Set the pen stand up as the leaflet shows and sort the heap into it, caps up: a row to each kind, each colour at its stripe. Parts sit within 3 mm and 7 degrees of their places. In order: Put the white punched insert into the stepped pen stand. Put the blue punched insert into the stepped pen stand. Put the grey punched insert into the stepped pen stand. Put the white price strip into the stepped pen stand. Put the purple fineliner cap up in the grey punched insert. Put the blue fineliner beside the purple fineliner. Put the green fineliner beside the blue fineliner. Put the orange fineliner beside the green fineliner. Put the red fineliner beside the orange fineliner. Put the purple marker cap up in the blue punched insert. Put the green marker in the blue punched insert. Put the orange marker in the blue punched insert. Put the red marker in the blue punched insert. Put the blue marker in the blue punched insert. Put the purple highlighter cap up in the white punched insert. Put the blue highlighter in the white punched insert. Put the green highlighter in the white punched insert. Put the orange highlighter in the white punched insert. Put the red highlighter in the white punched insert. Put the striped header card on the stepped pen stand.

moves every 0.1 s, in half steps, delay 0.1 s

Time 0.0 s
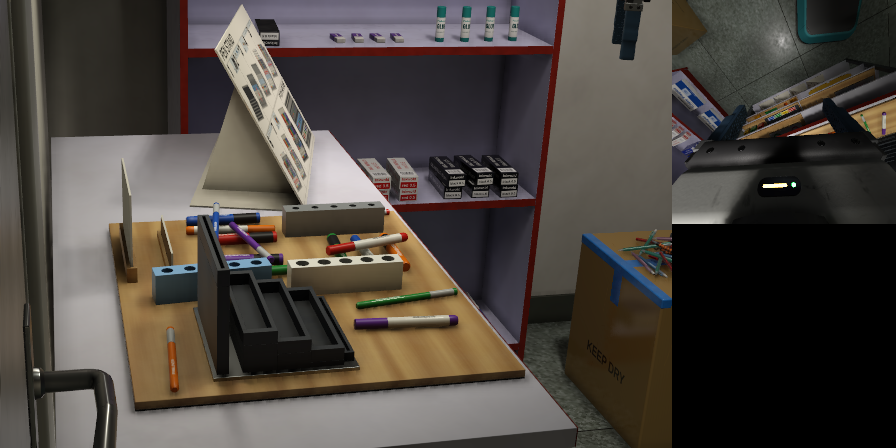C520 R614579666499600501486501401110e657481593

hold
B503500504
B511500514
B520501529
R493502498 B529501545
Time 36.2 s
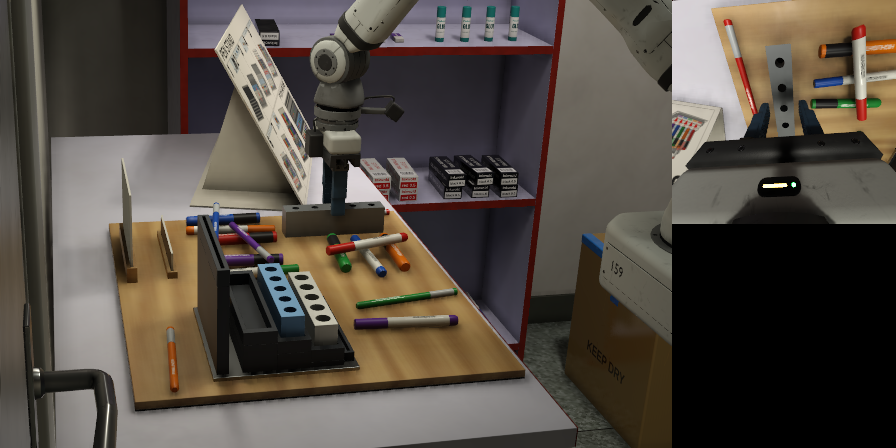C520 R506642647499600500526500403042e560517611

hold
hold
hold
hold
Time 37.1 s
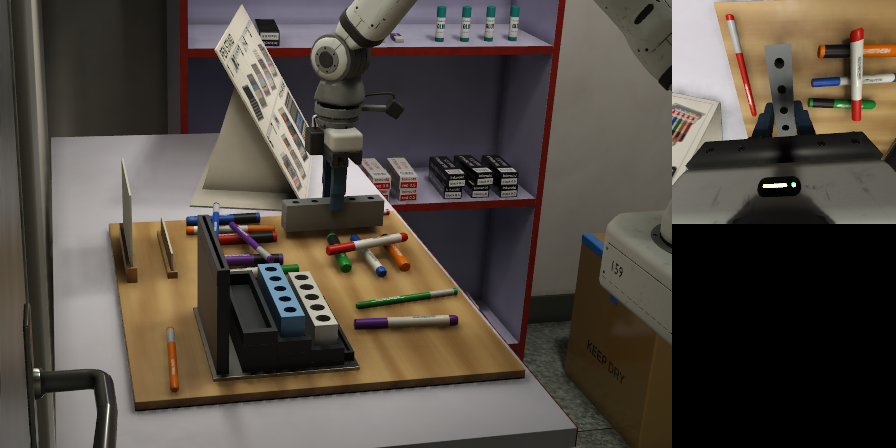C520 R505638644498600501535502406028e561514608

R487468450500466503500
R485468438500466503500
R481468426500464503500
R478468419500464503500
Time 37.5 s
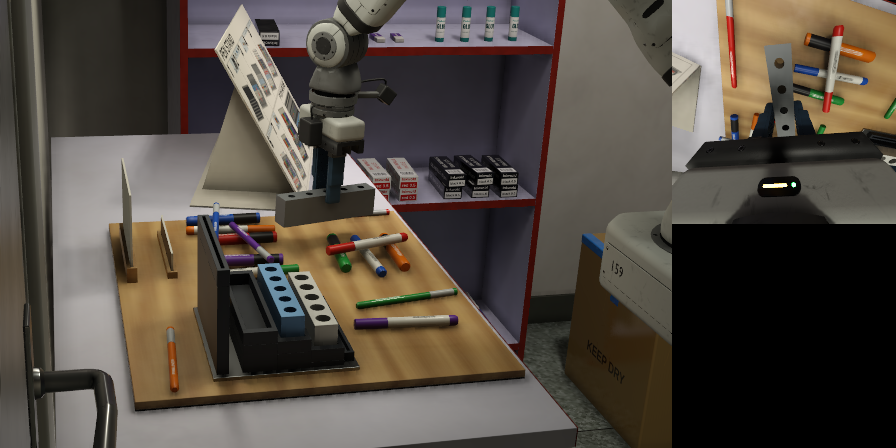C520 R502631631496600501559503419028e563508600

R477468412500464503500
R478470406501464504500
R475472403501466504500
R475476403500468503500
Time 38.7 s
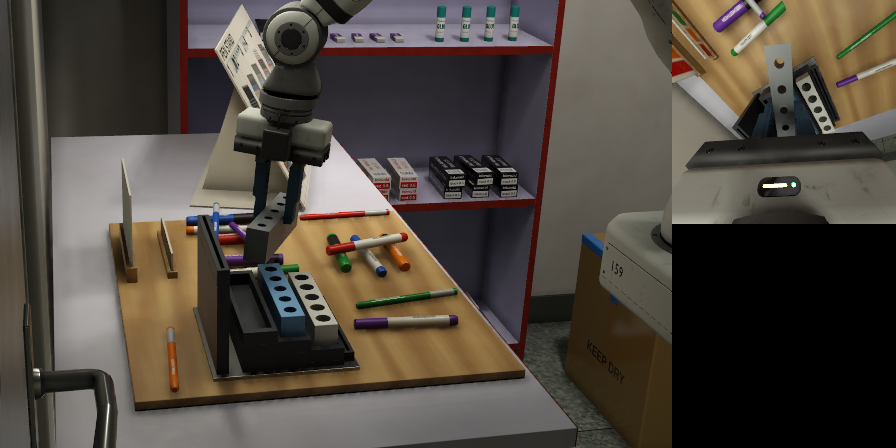C520 R485619568490599497599509486028e562501568

R481506429501466504500
R484512437500466503500
R488518451500468503500
R492522466500472503500
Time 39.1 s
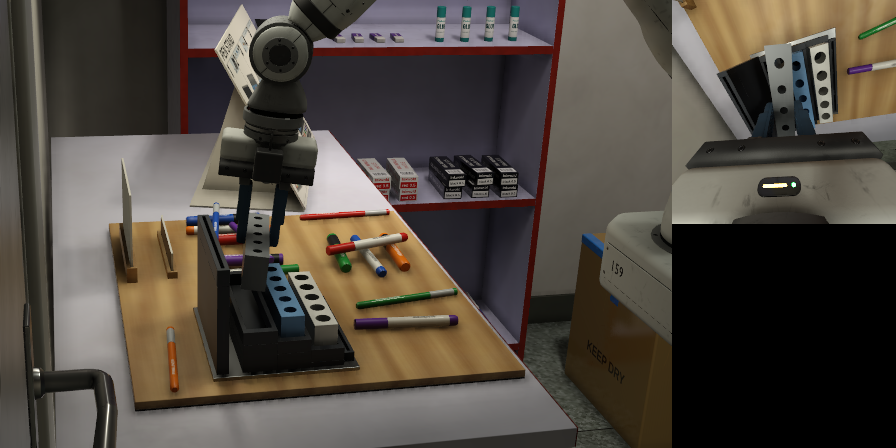C520 R482622554489599495599512512028e559504562

R496524478500478503500
R497524487500484503500
R498514494498492501500
R500504500
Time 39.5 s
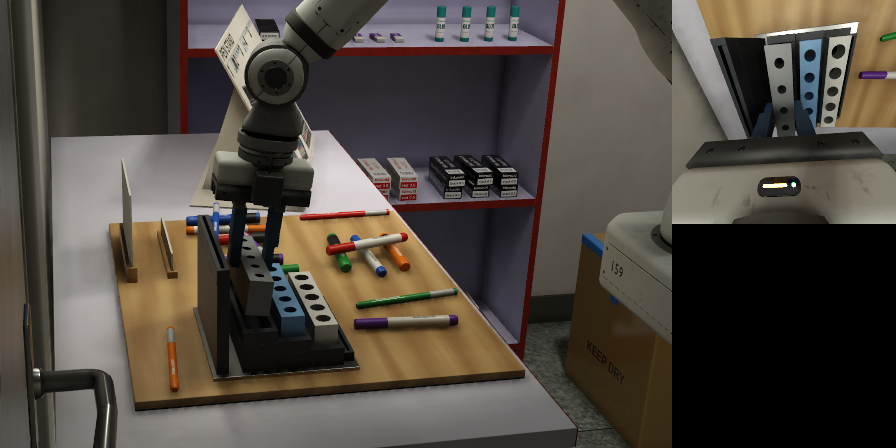C520 R481626551488599493596513524028e556506560

R501500502500500500500
hold
hold
R501506502
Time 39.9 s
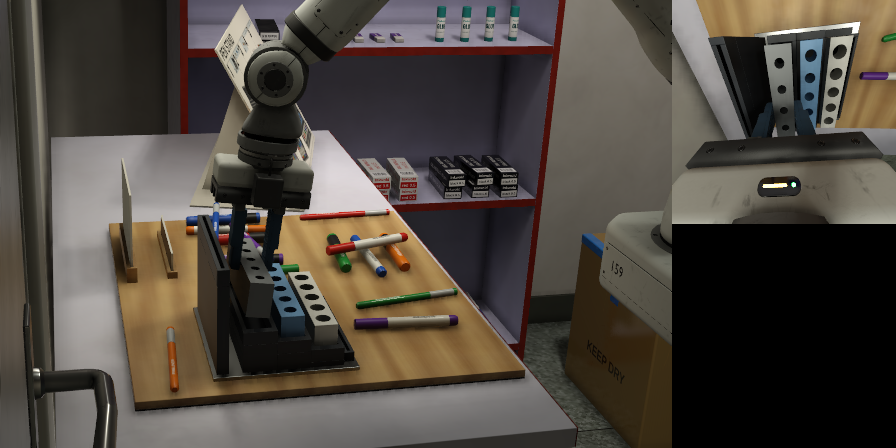C520 R481626551488599493596513524028e556506561

R503512500
R504512502
R504506505
R502502506500500497500
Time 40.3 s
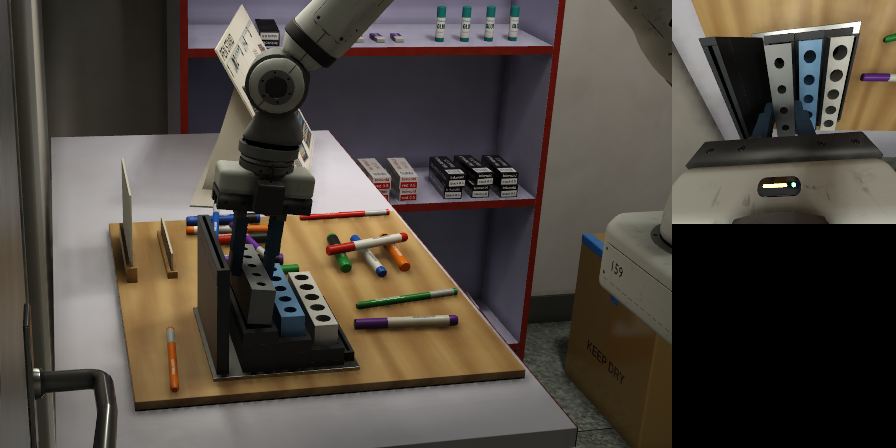C520 R481629552488599493596513524028e556507561

R501504504501500494500
R498510501504500489500
R496514501507500487500
R496520498510500487500
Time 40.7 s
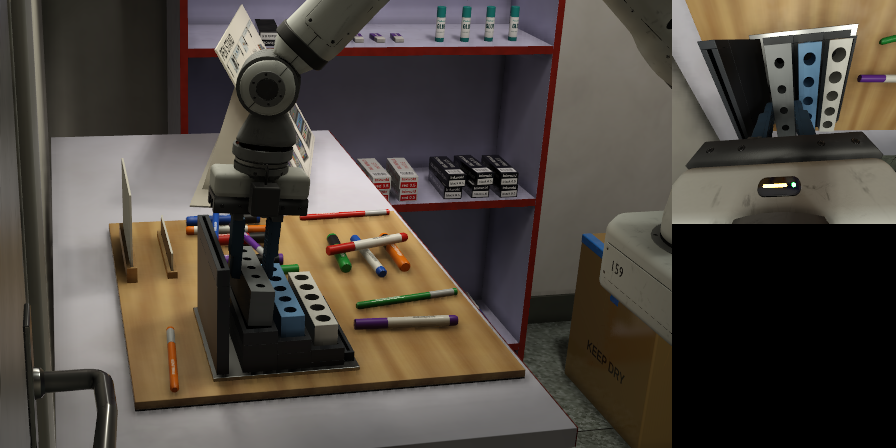C520 R481630552495600495597506525028e552510560

R498520497511500491500
R499514498
hold
hold
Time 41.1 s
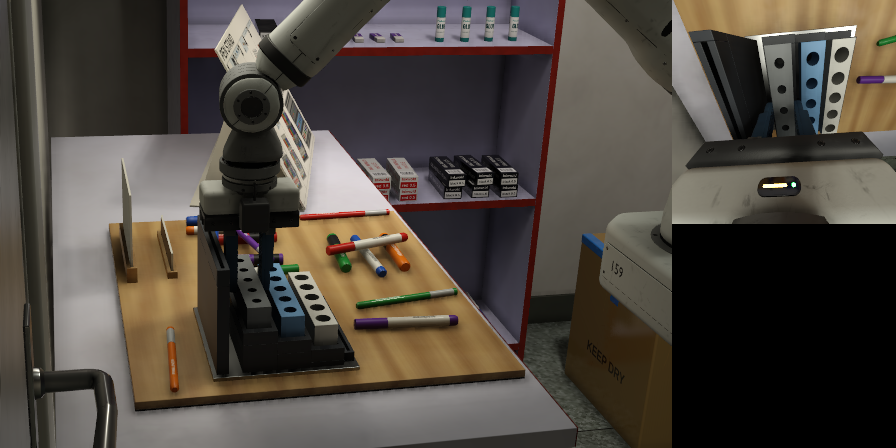C520 R480633551499600500597501525028e550513558

R500502500500500500510
R500502500500500500504
R500498500
R500480503
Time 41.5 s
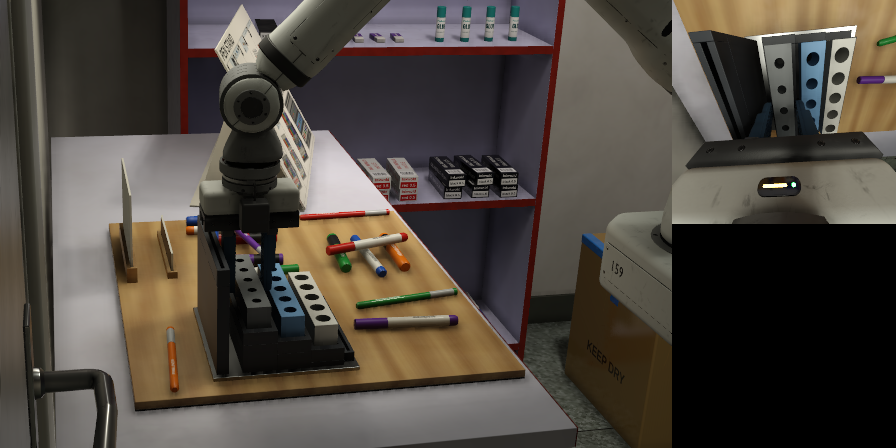C520 R480633551499600500597501525032e550513558

R501462512
R501460544500500503500
R500468578498500504484
R492482595498500504500
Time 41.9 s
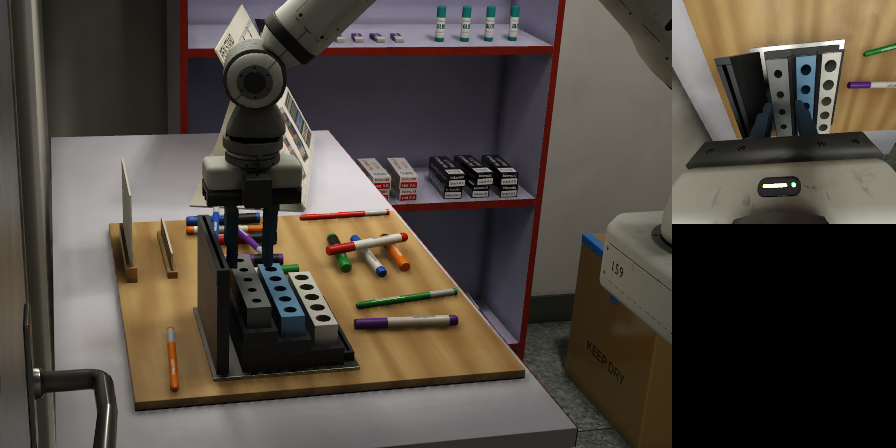C520 R480626560497600500597503525023e554508563

R483494596498500504500
R472504592500500503500
R464506591500500503500
R456508587500500503500
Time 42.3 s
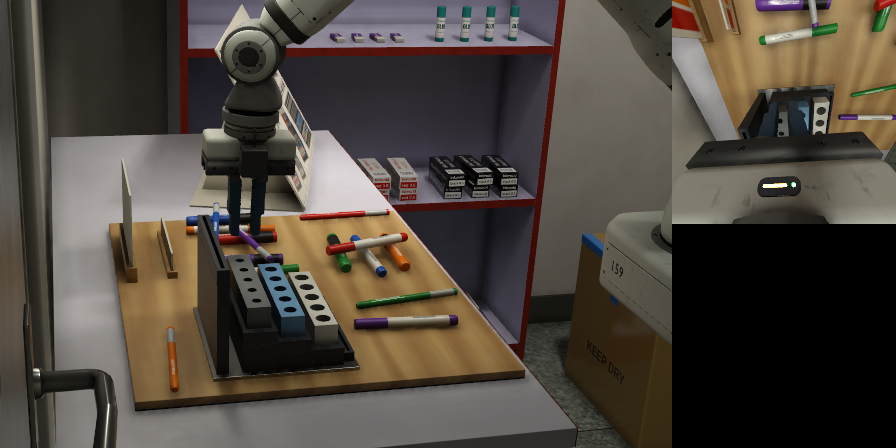C520 R475625581495600499597505525016e552511574

R451512583500500503500
R443516580501502504500
R439516575
R437518572500500503500
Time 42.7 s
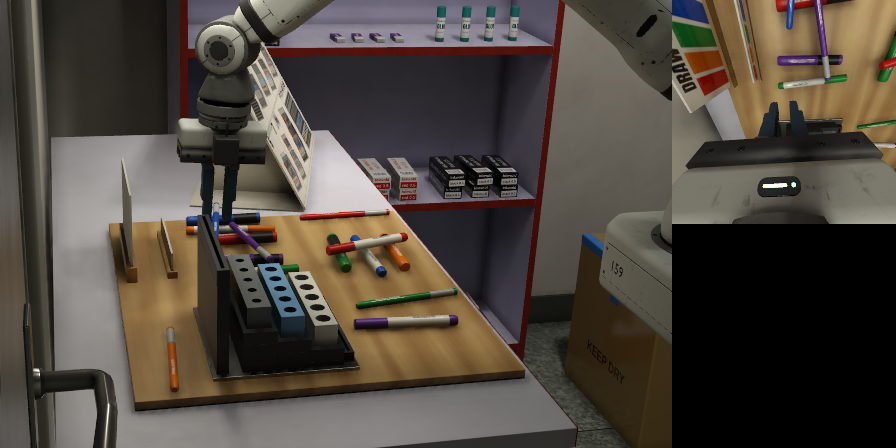C520 R463628599493600498597507524016e545522583

R434522569
R439526562501500504500
R448528550
R463528537
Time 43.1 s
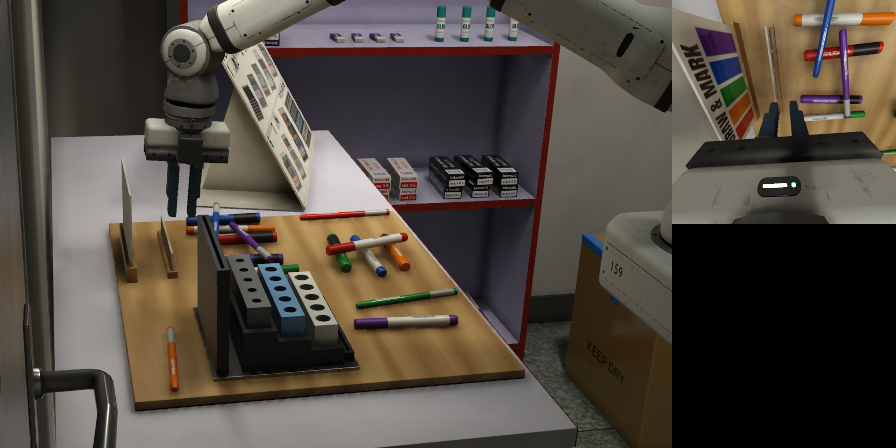C520 R450634612491600498597509524016e537539591

R476526521
R489516509
hold
hold
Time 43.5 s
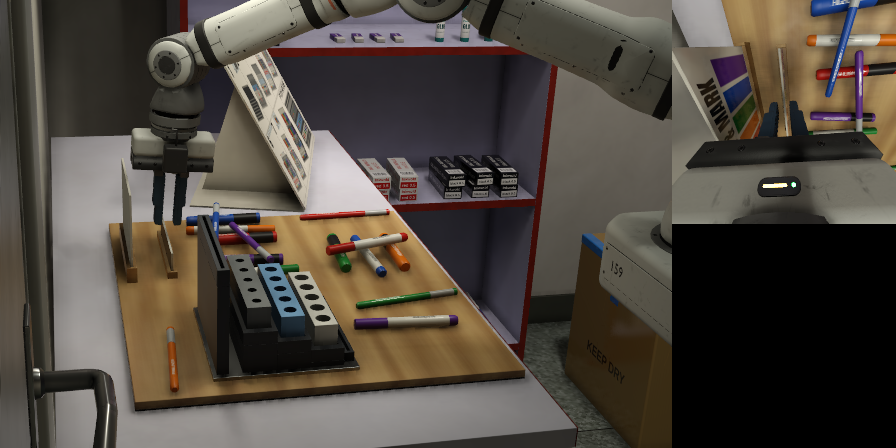C520 R447638615491600498597509524016e535545592

hold
R502516499
R502528499
R500530500
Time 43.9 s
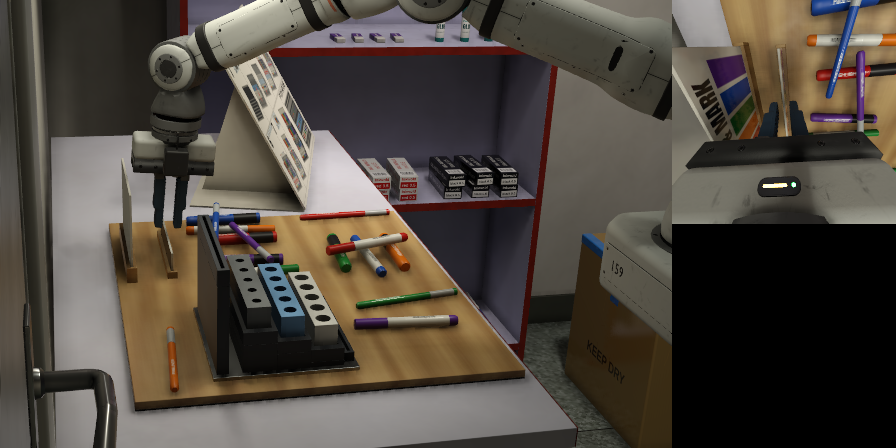C520 R447641615491600499597509524016e534547592

R500522500500500500484
R500512500
hold
R500502500
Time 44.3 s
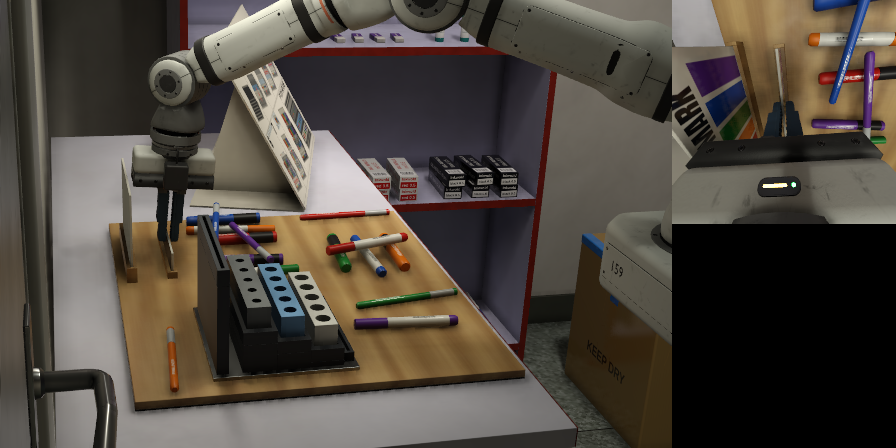C520 R447644615491600499597509524003e534549593

hold
hold
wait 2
R502480499
R509458495498500501500
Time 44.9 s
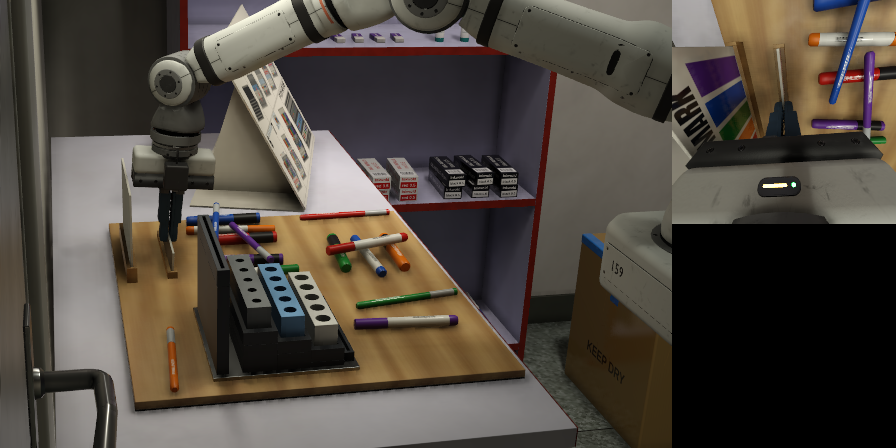C520 R447644615491600498597509524002e534548593

R527440479498500504500
R547434459496500505500
R558438445496500505500
R565446440496498505500
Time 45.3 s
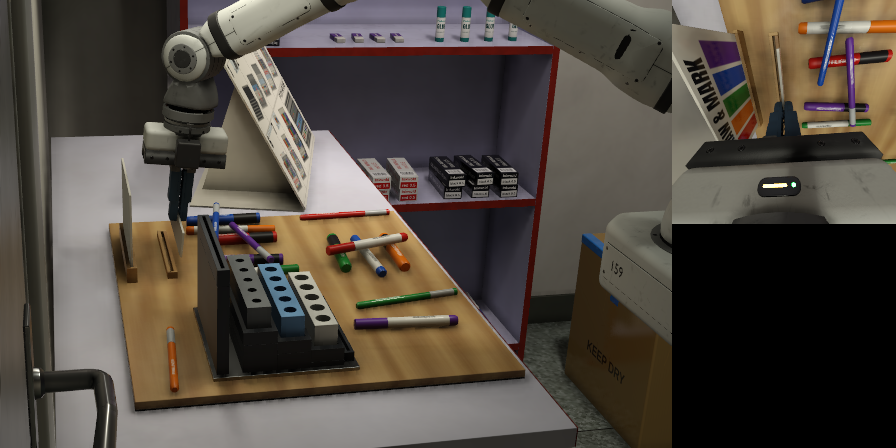C520 R454631609488599497596513524002e542528588

R568454440498498504500
R568460437498500504500
R568464435497500502500
R571468435497500502500
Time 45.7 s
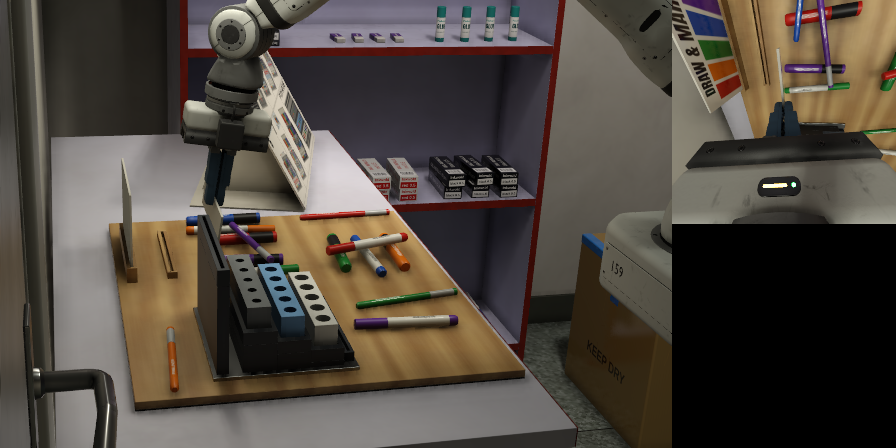C520 R468622595483599495595517524002e554510581

R573474434497500502500
R573478434497500502500
R573486431498500504500
R573494431496500505500
